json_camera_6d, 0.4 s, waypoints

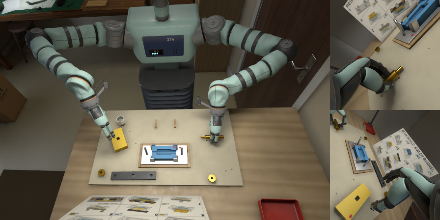R -220 74 773, 7 59 81, 47 69 -55, 64, tips 13 1 104, 20 77 105, 6 78 105. L 204 112 860, 6 59 81, 3 -81 59, 14, tips 13 -27 104, 20 -53 105, 6 -54 105. Base. Camera 1683, -7 -59 -81
{"right": {"position": [-0.220, 0.074, 0.773], "rotation": [0.878, -0.419, 0.230, 0.473, 0.692, -0.545], "gripper": 0.064, "thumb": [0.013, 0.001, 0.104], "index": [0.020, 0.077, 0.105], "middle": [0.006, 0.078, 0.105]}, "left": {"position": [0.204, 0.112, 0.860], "rotation": [-0.997, 0.013, 0.070, 0.031, -0.810, 0.585], "gripper": 0.014, "thumb": [0.013, -0.027, 0.104], "index": [0.020, -0.053, 0.105], "middle": [0.006, -0.054, 0.105]}, "base": [0.000, 0.000, 0.000]}

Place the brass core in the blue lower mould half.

{"right": {"position": [-0.220, 0.074, 0.773], "rotation": [0.878, -0.419, 0.230, 0.473, 0.692, -0.545], "gripper": 0.064, "thumb": [0.012, 0.001, 0.104], "index": [0.020, 0.078, 0.105], "middle": [0.006, 0.079, 0.105]}, "left": {"position": [0.203, 0.107, 0.854], "rotation": [-0.998, 0.012, 0.069, 0.031, -0.811, 0.585], "gripper": 0.000, "thumb": [0.015, -0.048, 0.096], "index": [0.018, -0.040, 0.101], "middle": [0.005, -0.042, 0.101]}, "base": [0.000, 0.000, 0.000]}
